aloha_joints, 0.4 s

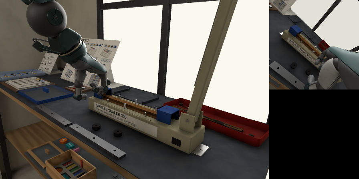R joints 91 16 146 -19 0, 70 -387 127, 0 0 -100, -1 -100 0, 22, tips 16 21 106, 17 73 108, 6 43 74. Torso joints 700. Base. Camera -360 -87 310, 65 -71 -28, -73 -68 3
[1.583, 0.272, 2.550, -0.325, -0.003, 0.23, 0.016, 0.021, 0.106, 0.017, 0.073, 0.108, 0.006, 0.043, 0.074, 0.700, 0.000, 0.000, 0.000]

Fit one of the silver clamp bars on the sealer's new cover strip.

[1.578, 0.273, 2.550, -0.326, 0.000, 0.23, 0.017, 0.021, 0.107, 0.017, 0.073, 0.108, 0.006, 0.043, 0.075, 0.700, 0.017, 0.000, 0.016]
